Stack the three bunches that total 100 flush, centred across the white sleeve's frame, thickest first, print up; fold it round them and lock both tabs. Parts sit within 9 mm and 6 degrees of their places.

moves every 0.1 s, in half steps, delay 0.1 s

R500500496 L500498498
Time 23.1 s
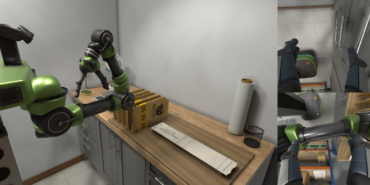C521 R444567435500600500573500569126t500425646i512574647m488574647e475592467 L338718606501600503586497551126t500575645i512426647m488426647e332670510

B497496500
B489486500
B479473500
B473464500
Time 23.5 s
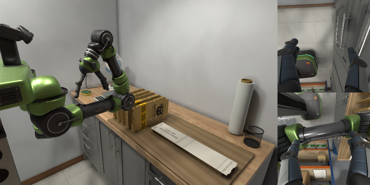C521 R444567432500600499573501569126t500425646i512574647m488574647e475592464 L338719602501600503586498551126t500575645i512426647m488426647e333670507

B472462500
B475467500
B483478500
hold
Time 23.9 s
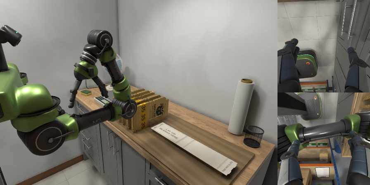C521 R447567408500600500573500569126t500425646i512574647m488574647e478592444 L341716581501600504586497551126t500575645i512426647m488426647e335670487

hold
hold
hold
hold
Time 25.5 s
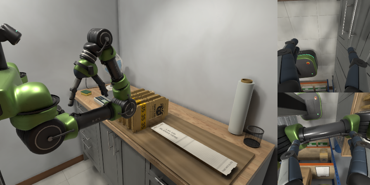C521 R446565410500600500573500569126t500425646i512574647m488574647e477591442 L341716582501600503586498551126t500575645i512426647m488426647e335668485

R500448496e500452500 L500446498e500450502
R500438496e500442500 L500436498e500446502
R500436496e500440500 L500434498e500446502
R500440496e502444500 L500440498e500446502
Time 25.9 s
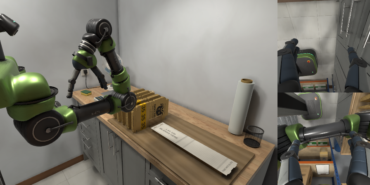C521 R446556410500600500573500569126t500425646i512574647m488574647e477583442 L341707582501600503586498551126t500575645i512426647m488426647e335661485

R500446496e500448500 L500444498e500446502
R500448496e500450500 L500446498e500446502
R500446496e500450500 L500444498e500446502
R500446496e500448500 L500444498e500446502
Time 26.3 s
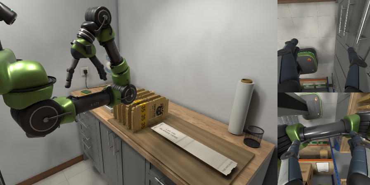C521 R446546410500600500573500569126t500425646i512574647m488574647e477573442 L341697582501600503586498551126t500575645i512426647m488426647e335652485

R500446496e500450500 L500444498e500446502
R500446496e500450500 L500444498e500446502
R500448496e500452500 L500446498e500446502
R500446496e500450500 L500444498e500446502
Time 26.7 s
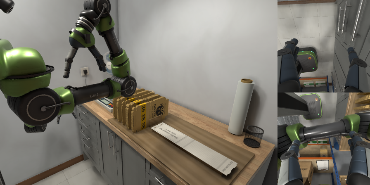C521 R446537410500600500573500569126t500425646i512574647m488574647e477563442 L341688582501600503586498551126t500575645i512426647m488426647e335643485

R500448496e500452500 L500446498e500446500
R500446496e500450500 L500444496e500446500
R500446496e500450500 L500444496e500446500
R500448496e500452498 L500446496e500446502
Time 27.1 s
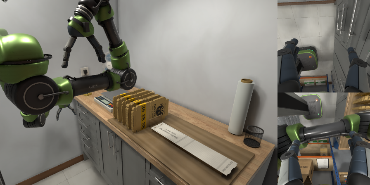C521 R446528410500600500573500569126t500425646i512574647m488574647e477554442 L341679582501600503586498551126t500575645i512426647m488426647e335633485

R500448496e500452498 L500446498e500446502
R500446496e500450500 L500444498e500446502
R500446496e500450500 L500444498e500446502
R500446496e500450500 L500444498e500446502
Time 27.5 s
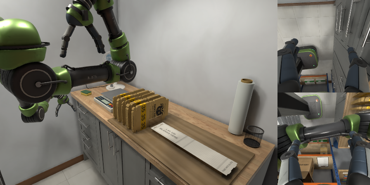C521 R446519410500600500573500569126t500425646i512574647m488574647e477545442 L341670582501600503586498551126t500575645i512426647m488426647e335624485

R500448496e500452498 L500446498e500446502
R500446496e500450498 L500444498e500446502
R500446496e500450498 L500446498e500446502
R500450496e500452498 L500448498e500446502
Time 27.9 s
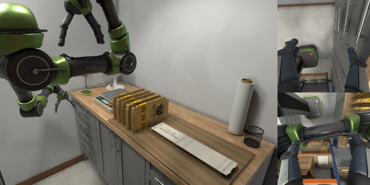C521 R446510410500600500573500569126t500425646i512574647m488574647e477536442 L341661582501600503586498551126t500575645i512426647m488426647e335615485

R500456496e500460498 L500454496e500446500
R500466496e500470498 L500462496e500454500
R500476496 L500474496e500468500
hold
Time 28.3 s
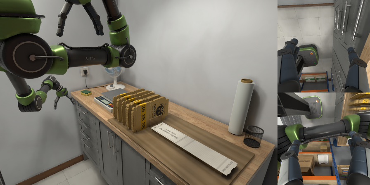C521 R446503410500600500573500569126t500425646i512574647m488574647e477529442 L341653582501600503586498551126t500575645i512426647m488426647e335606485

hold
hold
R502498496t500501500i500499500m500499500
R502498496494498500500t500509500i500491500m500491500
R504498496486494503500t500512500i500488500m500488500
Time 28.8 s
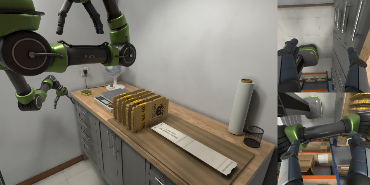C521 R446502410500600500573500569126t500425646i512573647m488573647e477527442 L341653582501600503586498551126t500575645i512426647m488426647e335604485

R508498495476488506500t500511500i500489500m500489500
R510498497466484507500t500510499i500490499m500490499
R512500501460478505500t500511500i500489500m500489500
R514502503458476505500t500511500i500489500m500489500
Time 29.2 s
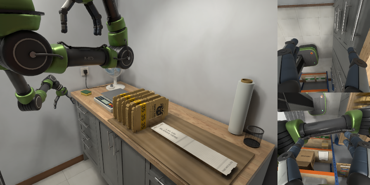C521 R447502410498599488569511572104t500439646i512560647m488560647e474531444 L341653581501600503586498551126t500575645i512426647m488426647e335604485

R514506503458474503500t500512500i500488500m500488500
R516506503458474501500t500511500i500489500m500489500
R516508503458472499500t500511500i500489500m500489500
R518508505460470499500t500511500i500488500m500488500
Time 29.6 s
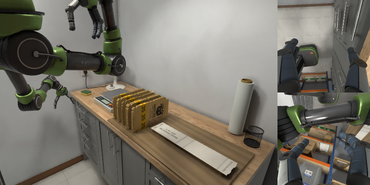C521 R450502410499593463557531576076t500453646i512546647m488546647e464541449 L341653582501600503586498551126t500575645i512426647m488426647e335604485

R519510509460470499500t500512500i500488500m500488500
R519512509462470497500t500512500i500488500m500488500
R519514511461468495500t500512500i500489500m500489500
R519514511461468495500t500507499i500494499m500494499
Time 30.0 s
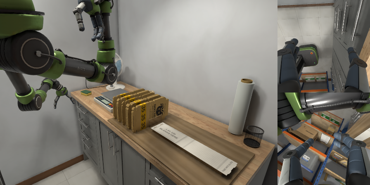C521 R453504412507582443544549575049t500466646i512533647m488533647e454552450 L341653582501600503586498551126t500575645i512426647m488426647e335605485

R521514512461468495500t500503500i500497500m500497500
R521516514463468495500t500507498i500495499m500495499
R523518516463468493500t500514495i500489497m500489497
R523518516463468493500t500503499i500497499m500497499
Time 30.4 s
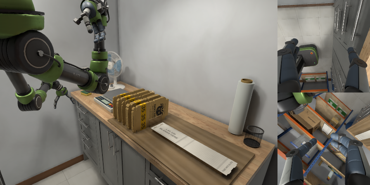C521 R457506414522566428532564569035t500474645i512526647m488526647e444564448 L340653582501600503586498551126t500575645i512426647m488426647e335605485

R526520518463468491500t500496502i500502501m500502501
R526520518463468491500t500492503
R526520520463468491500
R526520520463468491500
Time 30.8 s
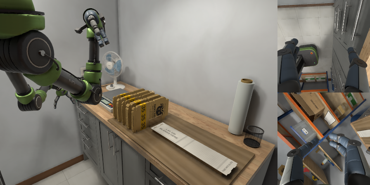C521 R462509418539548421523577559030t500476645i512523646m488523646e435576442 L341653582501600503586498551126t500575645i512426647m488426647e335605485

R528522522461468491500
R530522522461468491500
R530524524461468491500
R530524524463470489500
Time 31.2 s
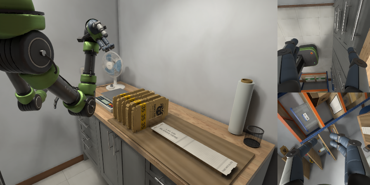C521 R467512422556528422518588544033t500474645i512524647m488524647e429587432 L341653582501600503586498551126t500575645i512426647m488426647e335605485

R532526524461470489500
R532526524461470489500
R534528525461470491500
R534528525461470491500
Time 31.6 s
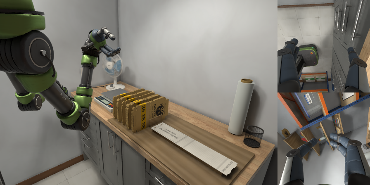C521 R473516427570506429517595526033t500474645i512524647m488524647e425597419 L341653582501600503586498551126t500575645i512426647m488426647e335605485

R536530525459472493500
R536530527459472493500
R536532527459472493500
R538534527459472493500
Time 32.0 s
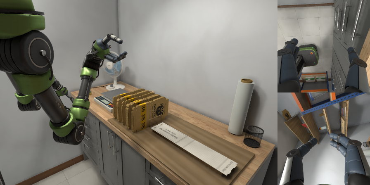C521 R479520432581487443519598506033t500474645i512524647m488524647e422604404 L341653582501600503586498551126t500575645i512426647m488426647e335604485

R538536527459472495500
R538538529460472497500
R537540531460472499500
R537542531458470501500
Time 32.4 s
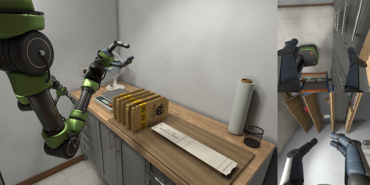C521 R486526438588473461523596486033t500474645i512524647m488524647e420608390 L341652582501600503586498551126t500575645i512426647m488426647e335604485

R535544533458470501500
R535546533458470503500
R533546535460470505500
R531548538460470507500
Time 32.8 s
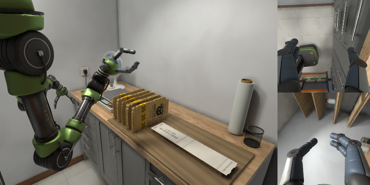C521 R492533445593466484527590467033t500474645i512524647m488524647e417610378 L341653582501600503586498551126t500575645i512426647m488426647e335604485

R529550540461470509500
R525550542461470511500
R524550544461470511500
R522552544461470513500
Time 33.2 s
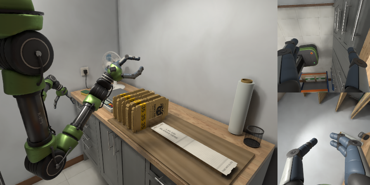C521 R497542453595470508530582451033t500474645i512524647m488524647e414610370 L341653582501600503586498551126t500575645i512426647m488426647e335604485

R520552547461470513500
R516550547463470515500
R514550547463472517500
R512550547461472517500
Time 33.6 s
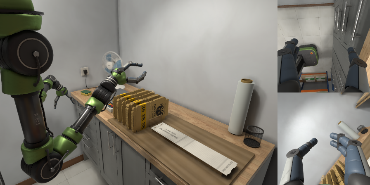C521 R501551462593482531534572439033t500474645i512524647m488524647e412610368 L341652582501600503586498551126t500575645i512426647m488426647e335604485

R510550549461472517500
R508550550461472517500
R506550550461474519500
R506548548459474519500
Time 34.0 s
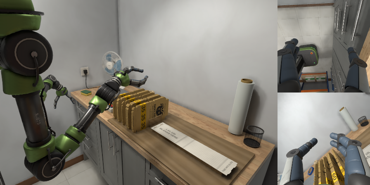C521 R502560472588499547538560430033t500474645i512524647m488524647e414610371 L341652582501600503586498551126t500575645i512426647m488426647e335604485

R506546546459476519500
R506546546459476517500
R506546546459478519500
R506546546457478519500
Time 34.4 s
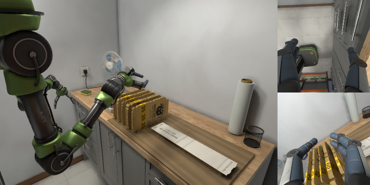C521 R503569481579521557543547423033t500474645i512524647m488524647e419610378 L341653582501600503586498551126t500575645i512426647m488426647e335604485

R506544546457480519500
R506544544457480519500
R508542544457480519500
R508540544457482519500
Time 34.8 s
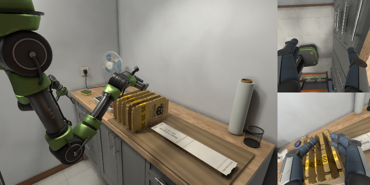C521 R504577489569543558548532419033t500474645i512524647m488524647e428608388 L341653582501600503586498551126t500575645i512426647m488426647e335604485

R508538546457484519500
R506538546455484520500
R506538546456484522500
R504538546456486522500
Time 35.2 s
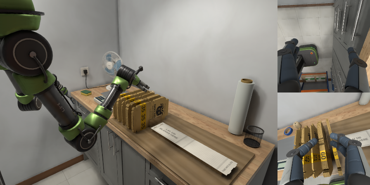C521 R505585497557564551554517418033t500474645i512524647m488524647e438603400 L341652582501600503586498551126t500575645i512426647m488426647e335604485

R502536544458488521500
R499534542460488521500
R499526532465490519500
R498520522475494514500
